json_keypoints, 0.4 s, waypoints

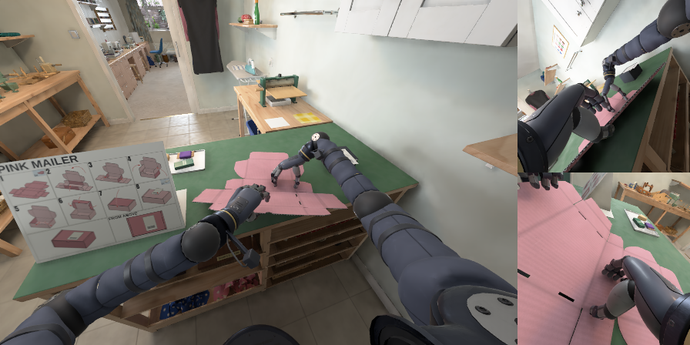R 597 -254 20, -27 15 -95, 35 94 5, 70, tips 15 4 124, 21 89 126, 4 90 125, -12 89 121, -27 88 110. L 437 -104 121, 40 -43 -81, -55 59 -59, 36, tips 15 -21 124, 21 -72 125, 4 -72 125, -13 -73 122, -27 -75 109. Base. Head -14 42. Camera 125 -19 548, 72 -18 -67, -24 -97 0
{"right": {"points": [630.0, -271.8, 134.0, 581.3, -295.8, 17.9, 612.9, -211.6, 22.2], "thumb": [14.6, 4.5, 124.3], "index": [20.6, 88.8, 125.7], "middle": [3.8, 90.2, 125.4], "ring": [-12.0, 89.3, 121.3], "little": [-27.0, 87.8, 109.6]}, "left": {"points": [388.9, -52.7, 218.3, 422.1, -87.8, 105.0, 452.5, -120.9, 137.8], "thumb": [14.6, -21.2, 124.4], "index": [21.0, -71.8, 125.2], "middle": [4.1, -71.9, 125.0], "ring": [-12.6, -72.8, 121.7], "little": [-27.3, -74.8, 109.1]}, "base": [0.0, 0.0, 0.000], "head": [-0.243, 0.733]}

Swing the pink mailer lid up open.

{"right": {"points": [634.6, -268.6, 114.9, 580.4, -296.2, 2.1, 612.4, -212.0, 2.1], "thumb": [14.8, 4.7, 124.3], "index": [20.5, 89.0, 125.7], "middle": [4.1, 90.1, 125.4], "ring": [-19.4, 94.2, 122.6], "little": [-27.7, 91.2, 108.2]}, "left": {"points": [425.0, -67.7, 261.2, 458.3, -103.4, 148.4, 487.7, -135.3, 179.9], "thumb": [13.8, -23.8, 124.3], "middle": [4.1, -71.5, 124.9], "ring": [-12.6, -72.1, 121.6], "little": [-27.3, -75.3, 109.1]}, "head": [-0.245, 0.732]}
